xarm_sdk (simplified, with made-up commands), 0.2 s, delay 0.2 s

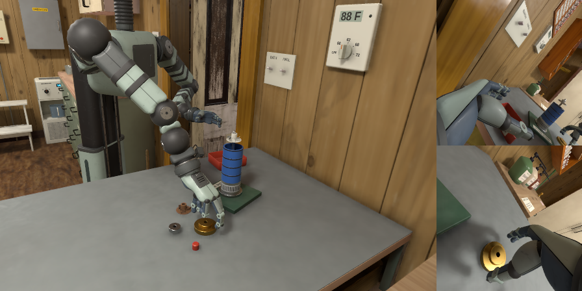R 546 -414 40, 0 0 -100, 93 -38 0, 72, tips 13 -3 105, 20 83 106, 6 82 105, -8 34 55. L 369 60 133, 40 -92 -3, -92 -40 -1, 80, tips 12 7 104, 18 -86 105, 3 -85 105, -10 -86 102. Base. Camera 752 -984 470, -29 88 -37, 95 32 4
right.set_servo_cartesian([545.6, -414.0, 40.0, 179.8, -0.2, 67.8])
right.set_gripper_position(764)
right.move_thumb(12.6, -2.9, 104.7)
right.move_index(19.6, 82.5, 105.8)
right.move_middle(5.6, 81.8, 105.3)
right.move_ring(-8.2, 34.1, 55.1)
left.set_servo_cartesian([368.5, 59.9, 132.5, -162.8, -88.4, -83.6])
left.set_gripper_position(841)
left.move_thumb(12.5, 7.0, 104.3)
left.move_index(17.7, -85.6, 105.4)
left.move_middle(3.4, -85.2, 105.1)
left.move_ring(-10.5, -85.8, 102.1)
base.move(0.0, 0.0, 0.0)

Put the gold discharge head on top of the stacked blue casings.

right.set_servo_cartesian([544.1, -413.6, 14.6, 179.9, -0.1, 67.8])
right.set_gripper_position(496)
right.move_thumb(12.6, 8.3, 104.6)
right.move_index(19.8, 67.7, 105.8)
right.move_middle(5.6, 69.8, 105.4)
right.move_ring(-8.2, 34.3, 54.5)
left.set_servo_cartesian([368.7, 59.8, 132.5, -161.7, -88.4, -84.7])
left.set_gripper_position(837)
left.move_thumb(12.5, 7.0, 104.6)
left.move_index(17.7, -85.0, 105.5)
left.move_middle(3.4, -85.9, 105.1)
left.move_ring(-10.4, -85.6, 102.0)
base.move(0.1, 0.0, 0.0)
